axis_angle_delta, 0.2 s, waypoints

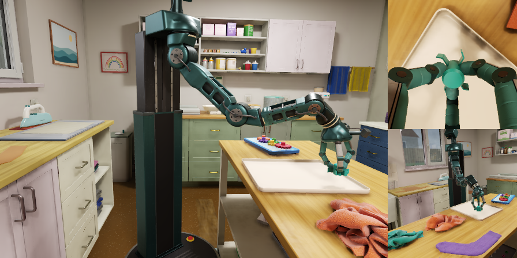R 635 275 74, 19 5 -98, -53 -83 -15, 23, tips 0 -19 151, 18 10 151, -18 10 151. Base. Camera 899 -632 351, -75 64 -19, 65 76 2

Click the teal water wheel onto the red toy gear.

position: -2.0 1.5 3.0; rotation: 0.01 -0.01 1.00 3.5; gripper: 0.8; thumb: 0.0 2.1 -1.1; index: -2.7 -1.6 -1.7; middle: 2.7 -1.5 -1.7
base: 0.0 0.0 0.0
